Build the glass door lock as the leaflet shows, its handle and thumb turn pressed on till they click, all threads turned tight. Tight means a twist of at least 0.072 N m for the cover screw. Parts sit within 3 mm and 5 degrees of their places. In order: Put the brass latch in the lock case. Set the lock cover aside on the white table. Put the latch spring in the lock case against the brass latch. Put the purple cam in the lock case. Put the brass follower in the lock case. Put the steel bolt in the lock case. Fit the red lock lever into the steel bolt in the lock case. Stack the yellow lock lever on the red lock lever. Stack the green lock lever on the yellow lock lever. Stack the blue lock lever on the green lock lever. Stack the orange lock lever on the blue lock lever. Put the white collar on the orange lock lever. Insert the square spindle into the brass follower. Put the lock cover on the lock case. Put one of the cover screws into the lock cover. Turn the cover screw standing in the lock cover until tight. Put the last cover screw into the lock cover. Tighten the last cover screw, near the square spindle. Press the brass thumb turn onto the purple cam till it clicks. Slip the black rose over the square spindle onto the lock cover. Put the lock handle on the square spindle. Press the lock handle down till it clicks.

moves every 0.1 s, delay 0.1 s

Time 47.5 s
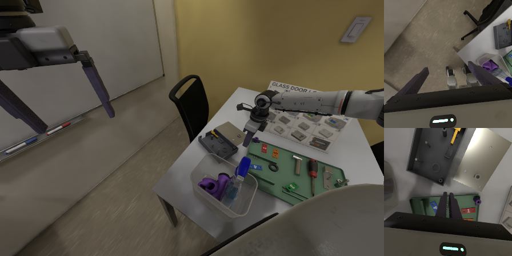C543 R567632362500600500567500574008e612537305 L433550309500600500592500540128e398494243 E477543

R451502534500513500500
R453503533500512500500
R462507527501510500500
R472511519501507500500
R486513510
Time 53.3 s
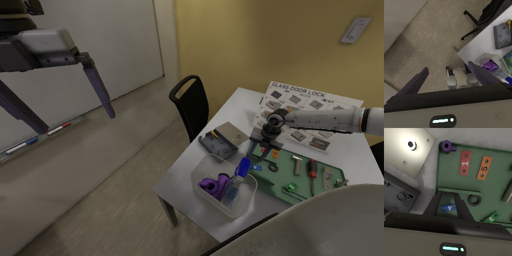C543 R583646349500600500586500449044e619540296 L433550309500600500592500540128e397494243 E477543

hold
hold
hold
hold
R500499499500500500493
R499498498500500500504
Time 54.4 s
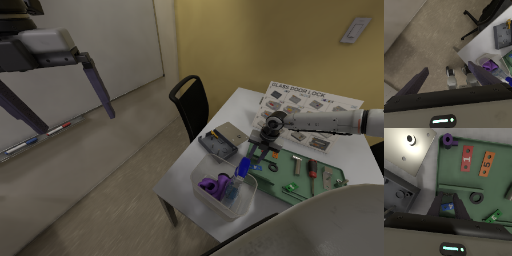C543 R581647347500600500586500449033e620541296 L433550309500600500592500540128e397494243 E477543

R499502498500500500510
R499502499500500500506
R499500499
R500495500
R500489500
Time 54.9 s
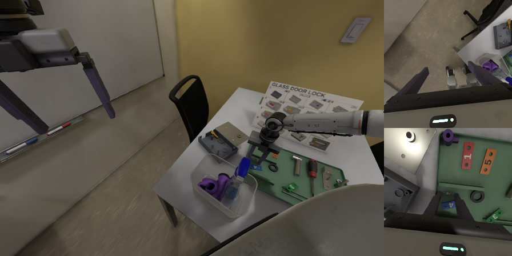C543 R580647346500600500586500449043e620541296 L433550309500600500592500540128e398494243 E477543

R500485500500496500500
R500485501500489500483
R500490501500476500500
R501496501500465500500
R501499501500459500500
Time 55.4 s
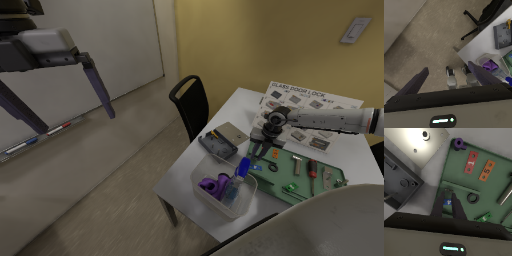C543 R580641346500600500596500472022e622540293 L433550309500600500592500540128e398494243 E477543

R501499502500457500500
R501499502500456500500
R501499502500456499500
R500499501500457499500
R500499501500458500500
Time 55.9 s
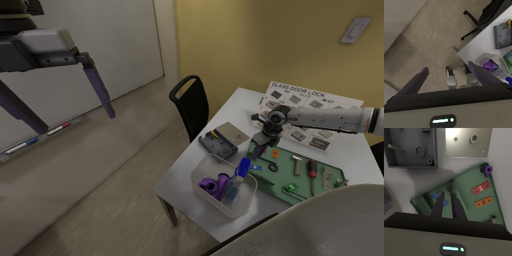C543 R581640347501600500586499550022e621540293 L433550309500600500592500540128e397494243 E477543

R500499501500464500500
R501499501500472500500
R500499501500484500500
hold
hold
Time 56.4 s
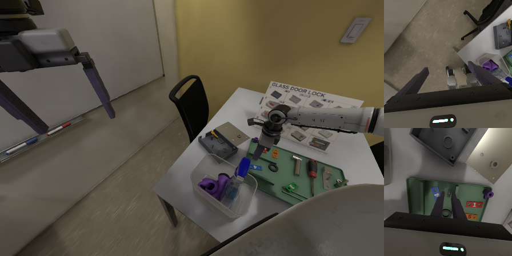C543 R581640348501600500551499586022e621540293 L433550309500600500592500540128e398494243 E477543

R500501500
R500502500
R501503499500500501500
R501504499
R501505499
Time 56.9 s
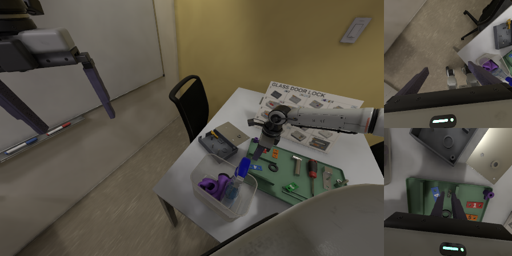C543 R581641347500600500552500586022e621540293 L433550309500600500592500540128e398494243 E477543

R500505500
R500505500
R500505500
R501506500
R501506500
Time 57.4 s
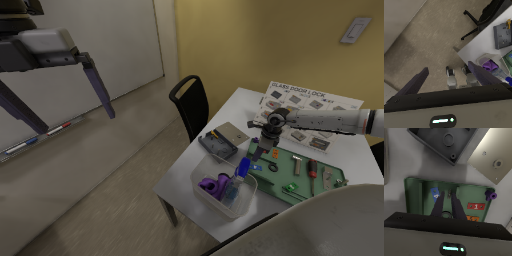C543 R581643347500600500552500586022e621541294 L433550309500600500592500540128e397494243 E477543

R500505500
R499505500
R500505500
R500505500
R500504500
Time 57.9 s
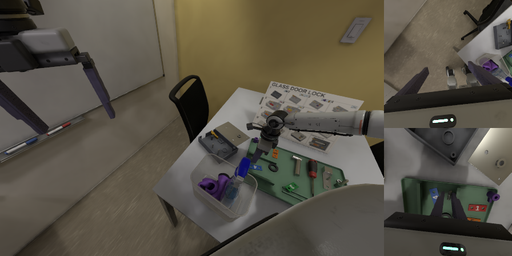C543 R581646347500600500552500586022e620541295 L433550309500600500592500540128e397494243 E477543

hold
hold
hold
R500500500500500500487
hold
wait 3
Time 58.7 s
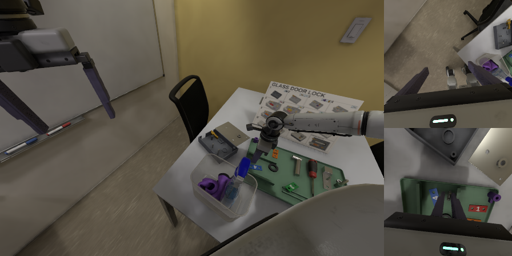C543 R581647347500600500552500586012e620542295 L433550309500600500592500540128e398494243 E477543

R500500500500500500497
R500497500500500500497
R500492500500500500497
R500483501
R499474500
R494471504500502500500
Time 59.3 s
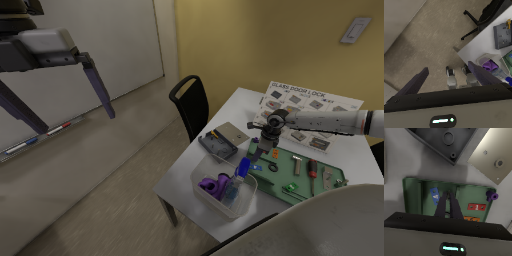C543 R581643347500600500552500586011e621541294 L433550309500600500592500540128e397494243 E477543

R486475511500505500500
R475483521500508500500
R463492531500511500500
R456498536499513500500e462499543
R453500539500515499500
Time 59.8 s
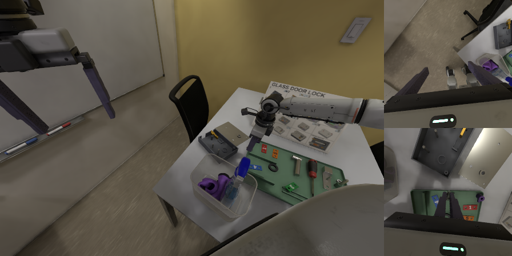C543 R571632356500600501561500579011e616540301 L433550309500600500592500540128e397494243 E477543

R453500540501515499500
R453501538500514500500
R459505533500513500500
R469510526501510500500
R481513516501506500500
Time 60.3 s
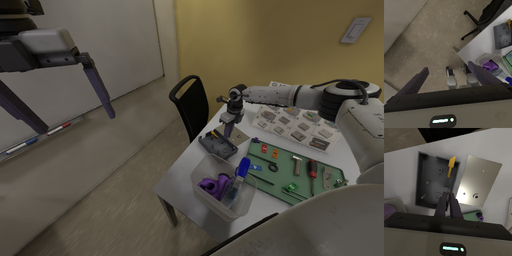C543 R546633376501600499580500560011e589542320 L433550309500600500592500540128e398494243 E477543

R492512507
R499509502
R501504501
hold
hold
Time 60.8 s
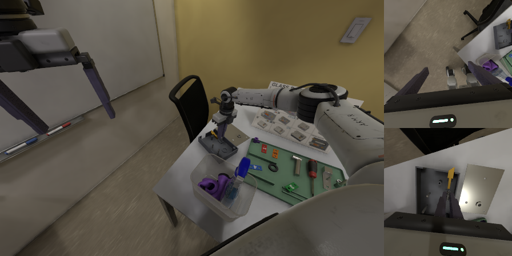C543 R541638380501600499583500556011e581546323 L433550309500600500592500540128e397494243 E477543

hold
R501501500
R501502499501501501500
R501503499
R501504499
R500506500
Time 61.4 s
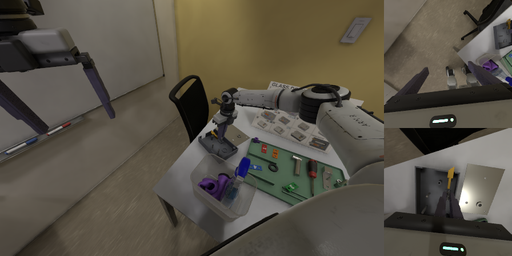C543 R541639380500600501583500555011e583546323 L433550309500600500592500540128e397494243 E477543

R500506500
R500505500
R500505500
R500506500
R500506500
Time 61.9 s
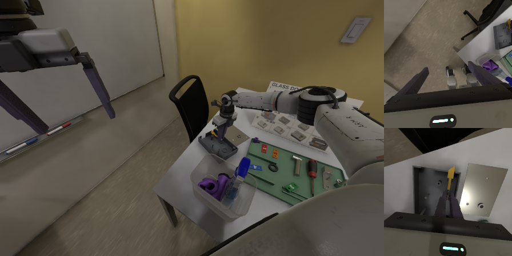C543 R541642380500600501583500555011e582547323 L433550309500600500592500540128e397494243 E477543

R500505500
R500505500
R500505500
R500505500
R500503501
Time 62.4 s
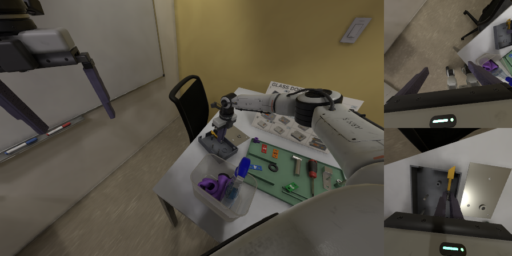C543 R541645380500600500583500555011e581549323 L433550309500600500592500540128e397494243 E477543

hold
hold
R500500499
hold
R500500500
R500500500500500500506
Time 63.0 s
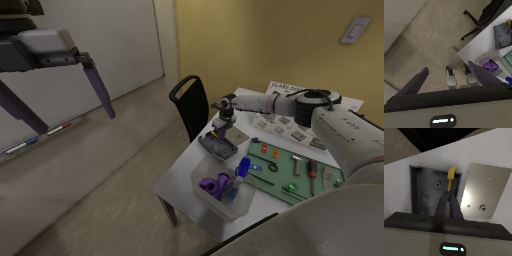C543 R541646380500600501583500555011e581549323 L433550309500600500592500540128e397494243 E477543

hold
R500500500
hold
hold
hold
R500497500
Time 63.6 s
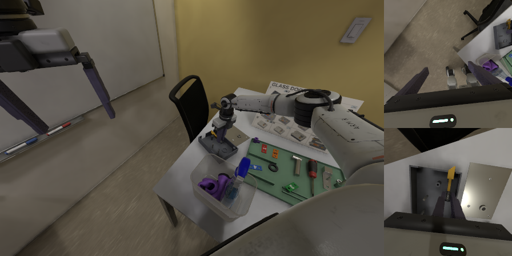C543 R541646380500600501583500555017e581549323 L433550309500600500592500540128e397494243 E477543

R500492500
R501484500
R501477500500502500500
R506476500500509500515e508484499
R514480500500519500500e512486497
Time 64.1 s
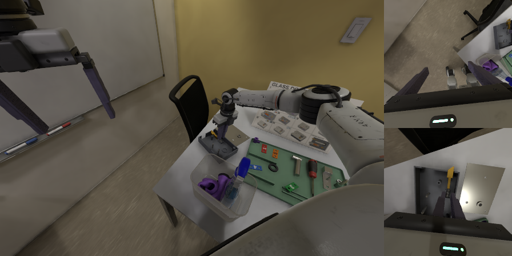C543 R541638380500600501585500553017e583546322 L433550309500600500592500540128e397494243 E477543

R521487500500529500500
R528494500499538500500
R532497500499544500500
R533499500500546500500
R533499500500545500500
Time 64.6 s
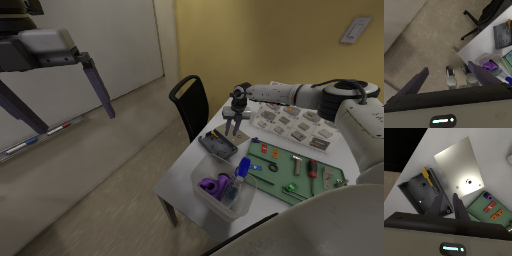C543 R555633380500600500600500490032e591542319 L433550309500600500592500540128e397494243 E477543

R533499500500545500500
R533500500500546500500
R533500499500546500500
R533499499500546500500
R532499500499546500500e508496495
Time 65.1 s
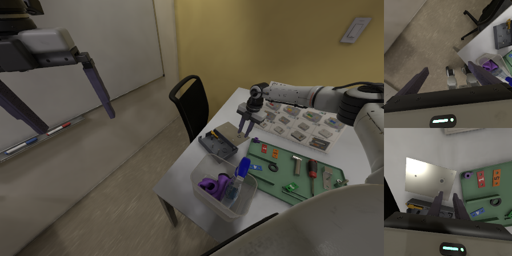C543 R573632380500600501558500418032e600541314 L433550309500600500592500540128e397494243 E477543

R532499500499546500500
R533499500500545499500
R530502499500541499500
R525505500500535500500
R517507501500524500500
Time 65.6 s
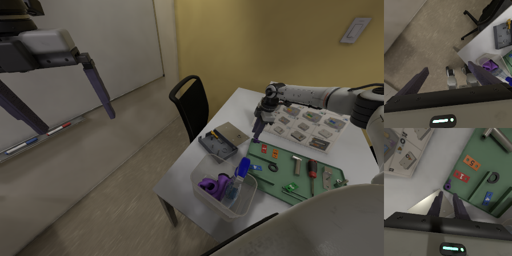C543 R590633380501600500480500402032e605541311 L433551309500600500592500540128e397494243 E477543

R509508500500513500500
R503507500500505500500
hold
hold
hold
R500502500
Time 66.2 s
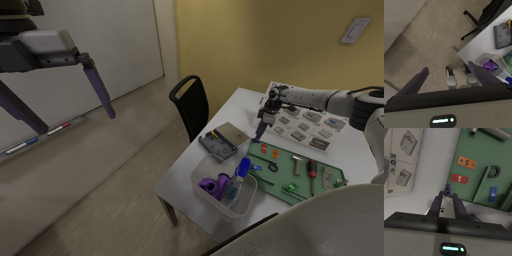C543 R594636380500600500462500407032e605542310 L433551309500600500592500540128e397494243 E477543

R501506500500501500500
R501511500500502500500
R500514499
R500514499
R501512500
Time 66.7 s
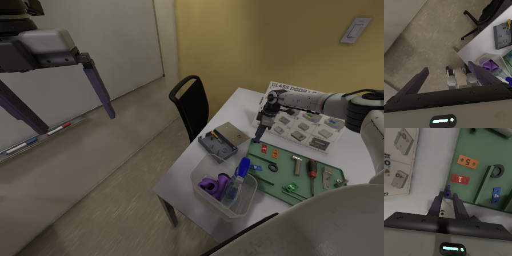C543 R594641380500600500461500408032e604544311 L433551309500600500592500540128e397494243 E477543

R500508501
R500505500501500500480
R500502500
hold
hold
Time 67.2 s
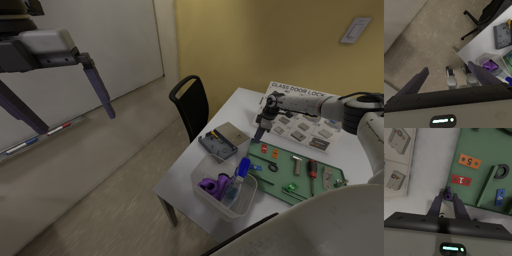C543 R594644380500600501461501408023e603546311 L433551309500600500592500540128e397494243 E477543

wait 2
R500499500
R500495500
R500489500
R500481500
R499474500499499500500
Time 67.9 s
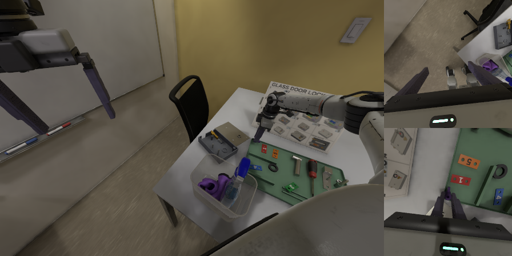C543 R594642380500600501461501408021e604545311 L433551309500600500592500540128e397494243 E477543

R494473498499494500500
R489477495500487500500
R481485492500476500500
R473491489499467500500
R468496487499461500500e501494500
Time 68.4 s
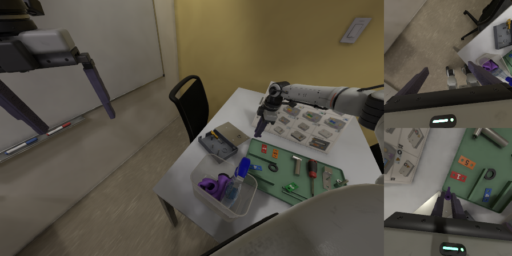C543 R589630378500600501480501402021e608540308 L433551309500600500592500540128e397494243 E477543

R465498487500458500500
R464498486500457500500
R464498486499457500500
R465499486499457500500
R465499486500457501500
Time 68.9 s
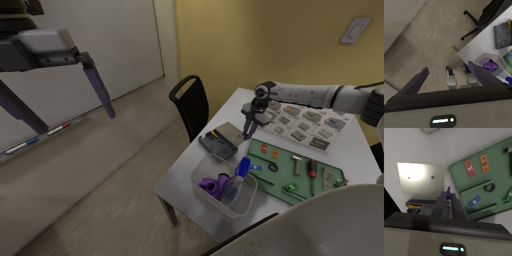C543 R571628371501600500555500417021e607538309 L433550309500600500592500540128e398494243 E477543

R465498486500456501500
R465498486499457500500e490497508
R465499486499457500500e489497509
R465498486500457500500e488498508
R465499486500457501500e487499508
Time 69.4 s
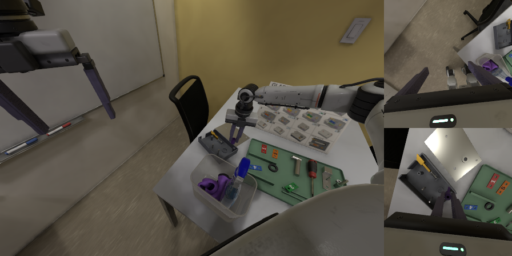C543 R552627363501600500599499483021e603538313 L433551309500600500592500540128e397494243 E477543

R466499487500459501500e485498510
R472502489500465500500
R479506492500473500500
R487508494499484501500
R494507497500493501500
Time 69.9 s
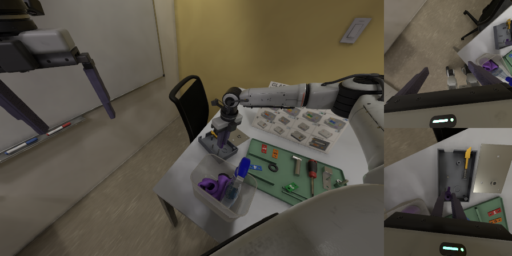C543 R536628356501600500586499550021e595538317 L433551309500600500592500540128e398494243 E477543

R498504499
R500502500500500500500
hold
hold
hold
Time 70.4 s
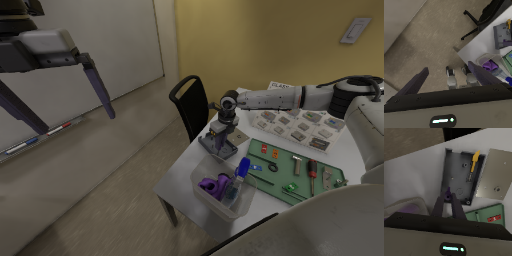C543 R534630356500600500583500556021e594539318 L433551309500600500592500540128e397494243 E477543

R500501499
R501502499
R501504499
R501505500
R500505500
R500505500
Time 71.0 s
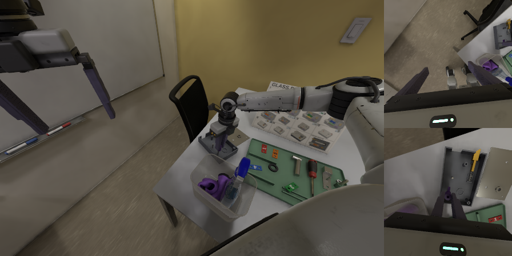C543 R534632355500600500583500556021e595539318 L433551309500600500592500540128e397494243 E477543

R500506500
R500506500
R500505500
R500505500
R500505500
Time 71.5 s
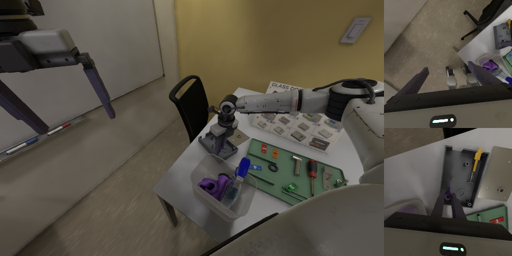C543 R534635355500600500583500556021e594540318 L433551309500600500592500540128e397494243 E477543

R500506500
R500506500
R500505500
R500505500
R500505500
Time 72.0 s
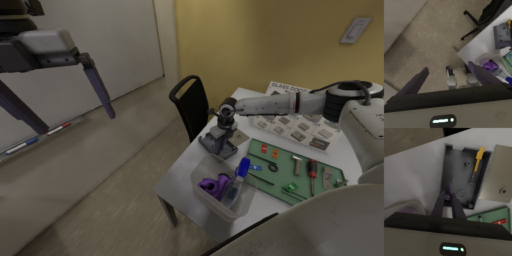C543 R534638355500600500583500556021e593542318 L433551309500600500592500540128e397494243 E477543

R500505500
R500505500
R500506500
R500506500
R500505500
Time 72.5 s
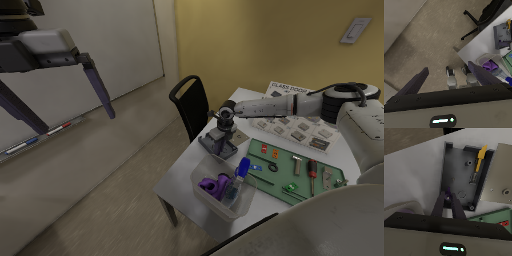C543 R534641355500600500583500556021e593543319 L433551309500600500592500540128e397494243 E477543

R500505500
R500505500
R500504500
hold
hold
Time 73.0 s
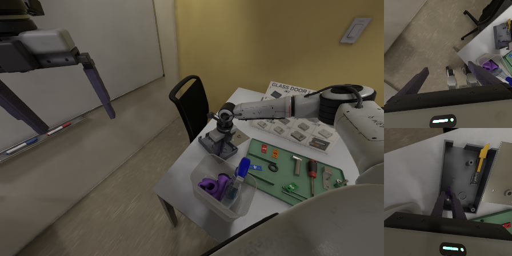C543 R534643355500600500583500556021e592544319 L433551309500600500592500540128e397494243 E477543

R500501500500501500510
R500501500500501500506
hold
hold
R499500500
R500494500
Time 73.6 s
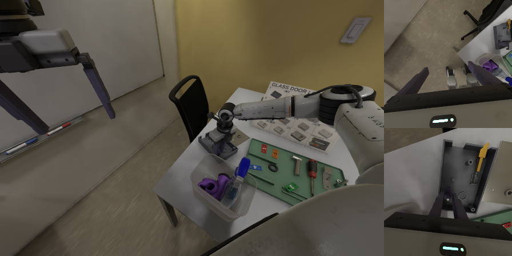C543 R534643355500600500584500555027e592544319 L433551309500600500592500540128e397494243 E477543

R501488500
R502480499
R504474498500500499504
R514476492
R526482485500501500500
